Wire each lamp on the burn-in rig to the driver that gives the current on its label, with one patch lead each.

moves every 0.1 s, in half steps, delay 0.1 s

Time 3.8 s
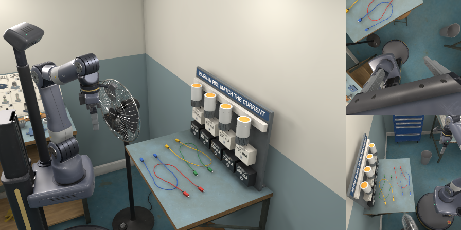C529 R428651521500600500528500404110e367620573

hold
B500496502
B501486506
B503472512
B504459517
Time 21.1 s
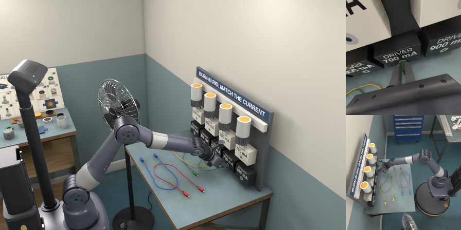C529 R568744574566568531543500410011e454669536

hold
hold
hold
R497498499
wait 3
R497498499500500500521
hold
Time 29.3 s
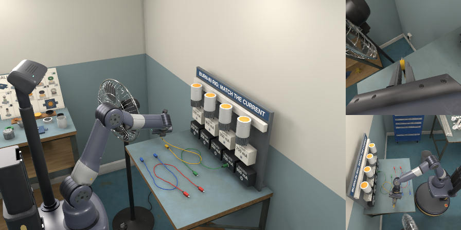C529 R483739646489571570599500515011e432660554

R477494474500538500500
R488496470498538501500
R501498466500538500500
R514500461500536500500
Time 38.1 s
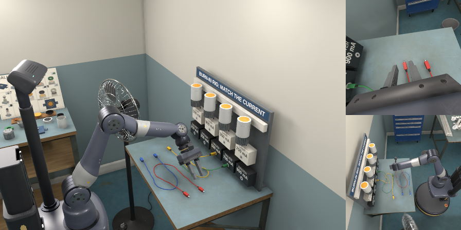C529 R533738543539577450421500439030e438659541

R506530492530504521500
R508534491528504520500
R508538493520504515500
R506540494511502509500
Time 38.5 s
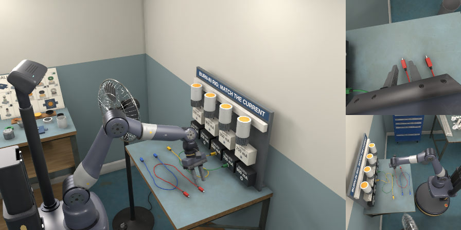C529 R534744541524591466419500442030e444661537

R503532495
R499522498
R497512499
hold
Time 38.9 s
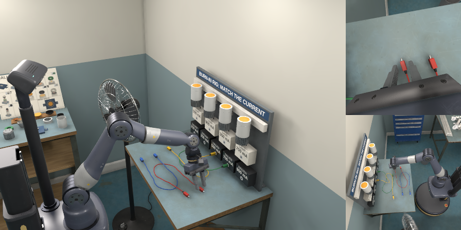C529 R535751541521593469419500442030e447664537

hold
hold
R500502500
R498504501500500500469
R498502501
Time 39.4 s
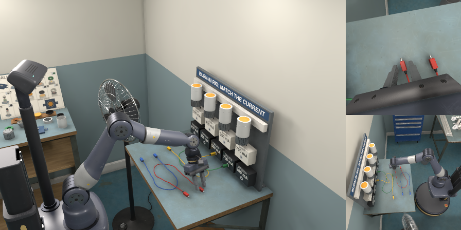C529 R535752541522593469419500442030e448664537

hold
hold
hold
hold
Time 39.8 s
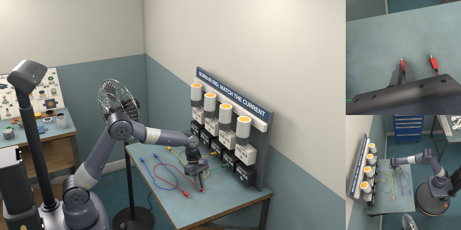C529 R535752541522593469419500442011e448664537

R498496501
R497476509500498500500
R494454521499494498500
R494450538499484496500
R493458553497472497500
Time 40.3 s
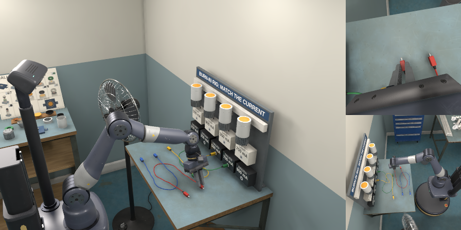C529 R535747543523592469420500440011e446663537

R493470559497464497500
R494480557496464495500
R494486557496464495500
R494488563496464495500
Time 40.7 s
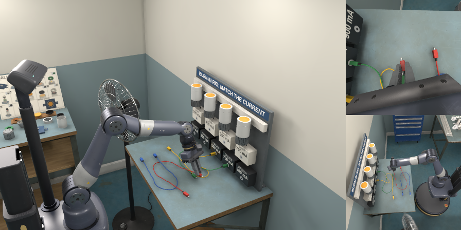C529 R533740555532591473436500423011e440660540

R494492565496464495500
R496494569498464494500
R494496571500464494500
R495498573500464494500
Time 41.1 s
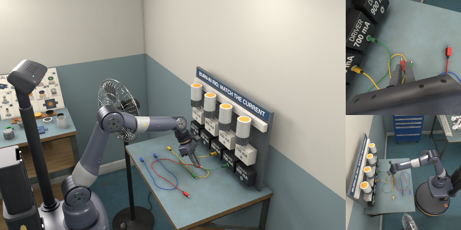C529 R532739570542589481460500408011e437659543

R495500573498464494500
R498504575497464492500
R498504575499464492500
R499506572502464493500
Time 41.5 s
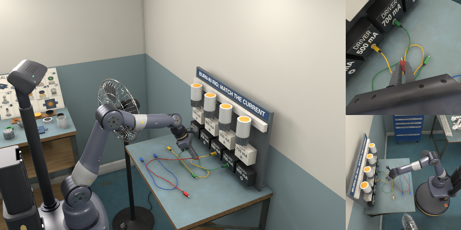C529 R532739587550586492486500401011e435659547

R501506571502464493500
R502508569500464494500
R501508567503464495500
R504506562503464495500
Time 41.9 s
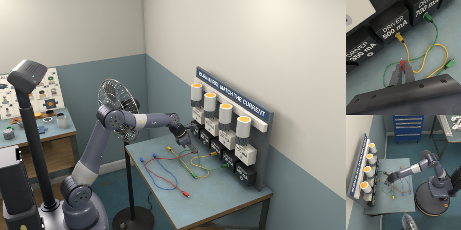C529 R532741603555583507513500401011e436661551

R507508559502466493500
R511510558503470495500
R515508550503478497500
R518506542501488497500
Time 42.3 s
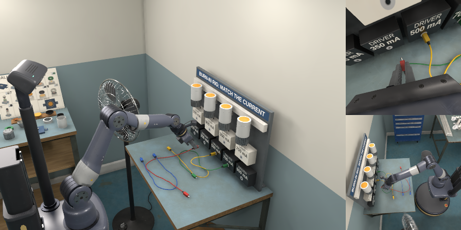C529 R533743616554581522537500407011e439664555

R516504528501494497500
R511504515
R508500504
R504498501
